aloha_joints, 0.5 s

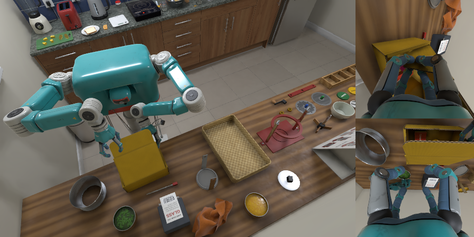R joints 100 38 -67 98 92 -93 25, 455 -51 1144, 24 5 -97, 53 83 17, 56, tips 0 -35 123, 35 0 123, 0 35 123, -35 0 123. L joints 85 35 -91 131 -138 104 173, 409 121 983, 69 17 -70, 32 81 50, 5, tips 0 12 121, 10 0 122, 0 -6 122, -6 0 122. Torso joints 486. Base. Camera 923 169 1870, -60 10 -80, 25 97 -6
[1.482, 0.612, -1.587, 2.284, -2.415, 1.822, 3.013, 0.04, 0.000, 0.012, 0.121, 0.010, 0.000, 0.122, 0.000, -0.006, 0.122, -0.006, 0.000, 0.122, 1.740, 0.667, -1.169, 1.718, 1.606, -1.617, 0.442, 0.45, 0.000, -0.035, 0.123, 0.035, 0.000, 0.123, 0.000, 0.035, 0.123, -0.035, 0.000, 0.123, 0.486, 0.000, 0.000, 0.000]

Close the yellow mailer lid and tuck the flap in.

[1.483, 0.611, -1.586, 2.281, -2.413, 1.821, 3.012, 0.00, 0.001, 0.009, 0.120, -0.005, -0.002, 0.113, 0.002, 0.012, 0.109, 0.009, 0.000, 0.113, 1.809, 0.449, -1.212, 1.437, 1.587, -1.593, 0.376, 0.44, 0.000, -0.035, 0.123, 0.035, 0.000, 0.123, 0.000, 0.035, 0.123, -0.035, 0.000, 0.123, 0.486, 0.000, 0.000, 0.000]
